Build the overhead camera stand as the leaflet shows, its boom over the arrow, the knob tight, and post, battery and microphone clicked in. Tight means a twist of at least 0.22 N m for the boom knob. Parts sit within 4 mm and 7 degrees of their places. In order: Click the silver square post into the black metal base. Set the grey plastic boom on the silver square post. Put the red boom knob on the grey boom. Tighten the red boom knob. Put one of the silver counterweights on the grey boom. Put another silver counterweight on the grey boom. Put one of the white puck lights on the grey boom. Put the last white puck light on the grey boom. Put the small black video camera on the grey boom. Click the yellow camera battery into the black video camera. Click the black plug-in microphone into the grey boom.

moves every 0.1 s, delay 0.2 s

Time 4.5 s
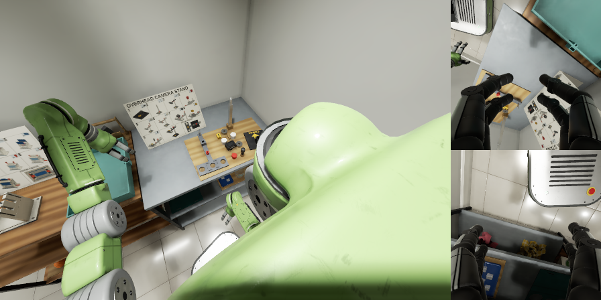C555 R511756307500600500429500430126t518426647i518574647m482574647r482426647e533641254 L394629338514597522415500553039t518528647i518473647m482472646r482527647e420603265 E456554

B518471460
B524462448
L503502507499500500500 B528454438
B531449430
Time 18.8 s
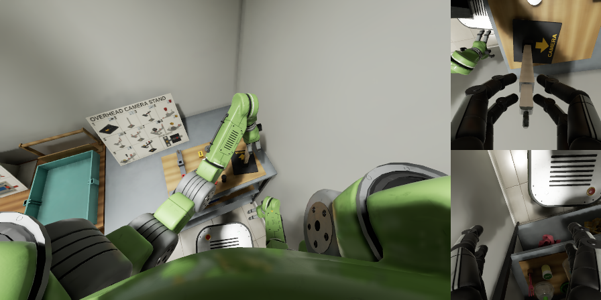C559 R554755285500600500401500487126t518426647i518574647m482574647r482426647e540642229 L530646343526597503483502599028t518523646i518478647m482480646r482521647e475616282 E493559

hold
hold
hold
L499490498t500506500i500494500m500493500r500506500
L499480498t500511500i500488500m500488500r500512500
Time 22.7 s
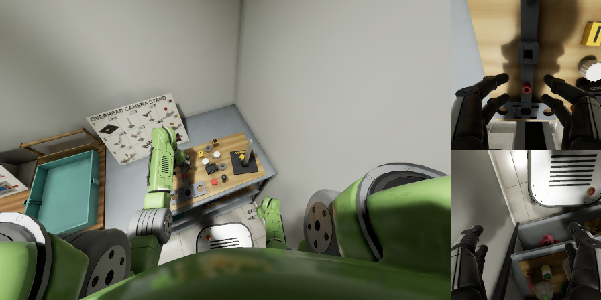C559 R554755285500600500401500487126t518426647i518574647m482574647r482426647e540642229 L440680331501600494595501532052t518534646i518466647m482466646r482534647e446621258 E493559

hold
L501508498t500499500i500501500r500499500
L502517497500500499500t500492499i500513498m500512498r500487498
L502523497t500498500i500503500m500502500r500497500
L501524498t500494499i500509498m500508499r500491498
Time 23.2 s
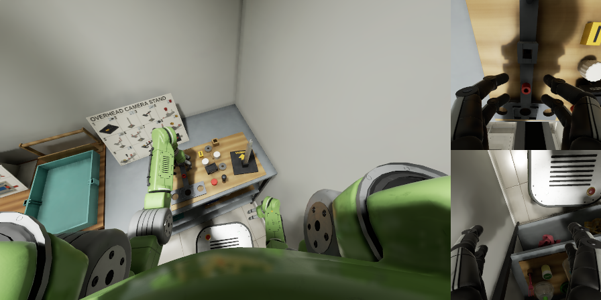C559 R554755285500600500401500487126t518426647i518574647m482574647r482426647e540642229 L440682331501600494595501532052t518534646i518466647m482466646r482534647e446621258 E493559

L501521498501500500500t500501501i500497501m500498501r500503501
L500515499
L500508499i500496501r500504501
hold
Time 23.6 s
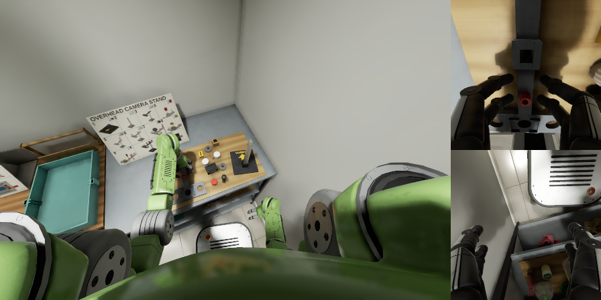C559 R554755285500600500401500487126t518426647i518574647m482574647r482426647e540642229 L441692330502600494595501532038t518528646i518474646m482473646r482526646e446625257 E493559

hold
hold
Lt500497500i500503500m500502500r500497500
Lt500491500i500509500m500508500r500491500
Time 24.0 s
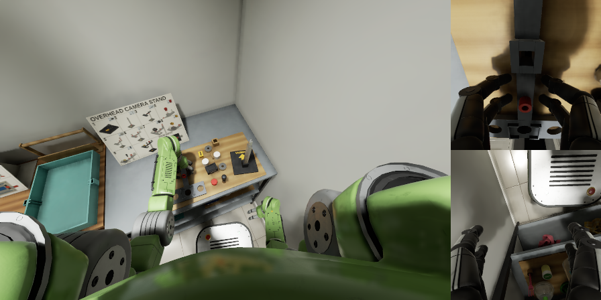C559 R554755285500600500401500487126t518426647i518574647m482574647r482426647e540642229 L441694330502600494595500532044t518530647i518470647m482470646r482530647e446626257 E493559

Lt500488500i500512500m500512500r500488500
Lt500488500i500512500m500512500r500488500
Lt500495498i500507498m500506498r500493498
Lt501483492i500525489m500524489r500476489
Lt501471484i500541475m500540476r500460476
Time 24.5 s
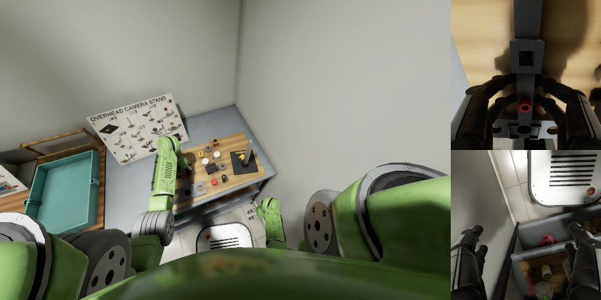C559 R554755285500600500401500487126t518426647i518574647m482574647r482426647e540642229 L441694330502600494595500532025t518520647i518479647m482479647r482520647e446626257 E493559

Lt500466480i500547468m500546470r500454469
Lt500466480i500547468m500546470r500454469
Lm500546469
Li500547468r500455469
L500497499
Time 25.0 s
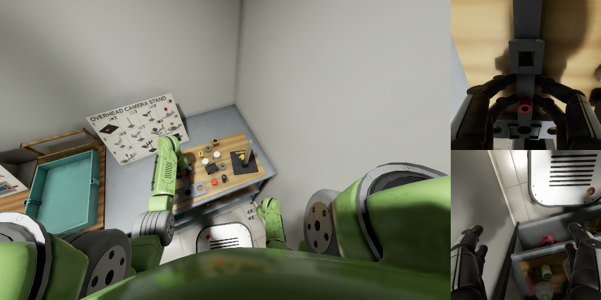C559 R554755285500600500401500487126t518426647i518574647m482574647r482426647e540642229 L441694330502600494595500532021t518518645i518481646m482481645r482518646e446626257 E493559

L500487500
L501475500500498500500
L505465503500491501500
L510460506500483501500
L513464508501478501500
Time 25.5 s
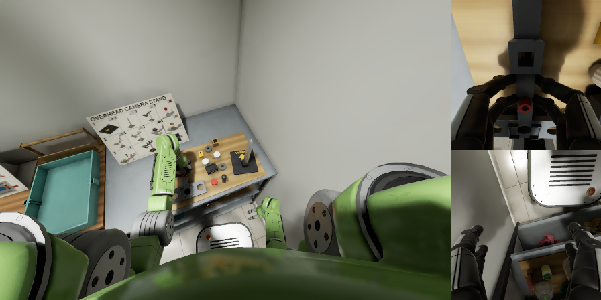C559 R554755285500600500401500487126t518426647i518574647m482574647r482426647e540642229 L441689330502600495594500533021t519518645i518481646m482481645r482518646e446624257 E493559

L514472509501475501500
L515478509500474501500
L516479509501475501500
L516481508501475501500
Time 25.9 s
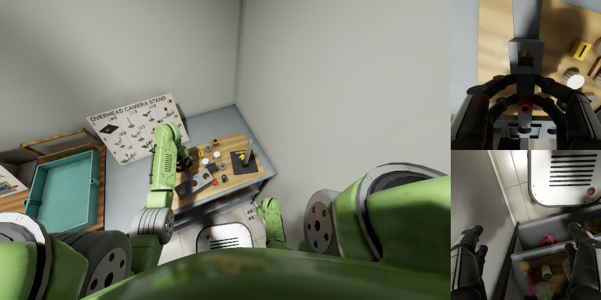C559 R554755285500600500401500487126t518426647i518574647m482574647r482426647e540642229 L446675334501600497580501559021t519518645i518481646m482481645r482518646e447621259 E493559

L517481508501475500500
L518482507501475500500
L519483507501475500500
L519483507501475500500
